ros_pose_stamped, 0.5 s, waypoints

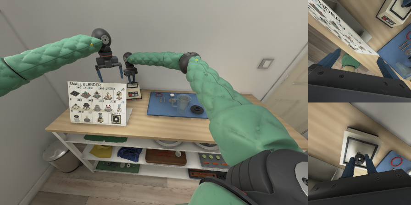R 1020 -225 158, 0 0 -100, 23 -97 0, 30. L 798 -56 320, 0 0 -100, 0 -100 0, 110. Base. Camera 147 -38 595, 71 -34 -62, -42 -91 0
right_pose: {position: {x: 1.0203, y: -0.2247, z: 0.1582}, orientation: {x: 0.993, y: 0.114, z: 0.000, w: 0.002}}
right_gripper: {position: 0.0305}
left_pose: {position: {x: 0.7985, y: -0.0560, z: 0.3201}, orientation: {x: -1.000, y: 0.000, z: 0.001, w: 0.001}}
left_gripper: {position: 0.1100}
base: {forward: 0.0000, left: 0.0000, turn_left: 0.000}

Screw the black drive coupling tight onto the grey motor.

right_pose: {position: {x: 1.0207, y: -0.2242, z: 0.1477}, orientation: {x: 0.993, y: 0.114, z: 0.000, w: 0.002}}
right_gripper: {position: 0.0279}
left_pose: {position: {x: 0.7984, y: -0.0563, z: 0.3202}, orientation: {x: -1.000, y: 0.000, z: 0.001, w: 0.001}}
base: {forward: 0.0000, left: -0.0001, turn_left: 0.000}
